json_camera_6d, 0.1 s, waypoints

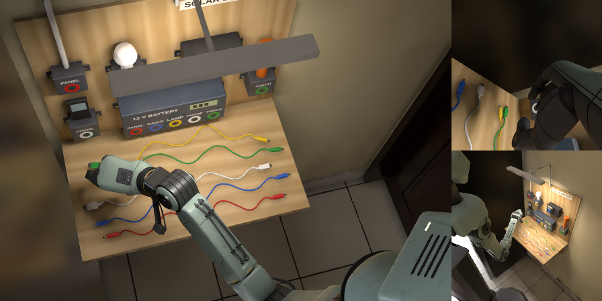R -265 64 1469, -18 -5 98, -96 -22 -18, 23, tips 22 27 129, 22 86 130, 8 52 90, -13 48 80. Base. Camera 2405, 7 -43 -90
{"arm": {"position": [-0.265, 0.064, 1.469], "rotation": [-0.221, 0.975, 0.009, -0.959, -0.216, -0.182], "gripper": 0.023, "thumb": [0.022, 0.027, 0.129], "index": [0.022, 0.086, 0.130], "middle": [0.008, 0.052, 0.090], "ring": [-0.013, 0.048, 0.080]}, "base": [0.000, 0.000, 0.000]}

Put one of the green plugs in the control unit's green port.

{"arm": {"position": [-0.286, 0.062, 1.501], "rotation": [-0.089, 0.993, 0.079, -0.968, -0.068, -0.241], "gripper": 0.023, "thumb": [0.022, 0.027, 0.129], "index": [0.022, 0.086, 0.130], "middle": [0.008, 0.052, 0.090], "ring": [-0.013, 0.048, 0.080]}, "base": [0.000, 0.000, 0.000]}
